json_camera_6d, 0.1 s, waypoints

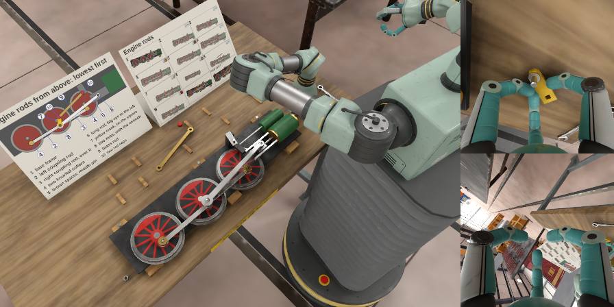R 548 -489 1332, -69 -6 72, -43 84 -34, 34, tips 0 -25 133, 22 13 133, -21 12 133. L 261 -163 1371, 1 57 82, -16 -81 57, 16, tips 0 24 133, 7 -9 129, -6 -10 128. Base. Camera 1071, 0 -54 -84
{"right": {"position": [0.548, -0.489, 1.332], "rotation": [0.584, 0.547, 0.599, -0.428, 0.835, -0.345], "gripper": 0.034, "thumb": [0.000, -0.025, 0.133], "index": [0.022, 0.013, 0.133], "middle": [-0.021, 0.012, 0.133]}, "left": {"position": [0.261, -0.163, 1.371], "rotation": [-0.987, 0.139, -0.086, -0.163, -0.807, 0.567], "gripper": 0.016, "thumb": [0.000, 0.024, 0.133], "index": [0.007, -0.009, 0.129], "middle": [-0.006, -0.010, 0.128]}, "base": [0.000, 0.000, 0.000]}

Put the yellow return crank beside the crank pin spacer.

{"right": {"position": [0.549, -0.489, 1.332], "rotation": [0.584, 0.547, 0.600, -0.429, 0.835, -0.344], "gripper": 0.034, "thumb": [0.000, -0.024, 0.133], "index": [0.021, 0.013, 0.133], "middle": [-0.021, 0.013, 0.133]}, "left": {"position": [0.260, -0.175, 1.351], "rotation": [-0.985, 0.145, -0.091, -0.171, -0.801, 0.574], "gripper": 0.001, "thumb": [0.000, 0.007, 0.121], "index": [0.006, 0.005, 0.124], "middle": [-0.009, 0.003, 0.126]}, "base": [0.000, 0.000, -0.001]}
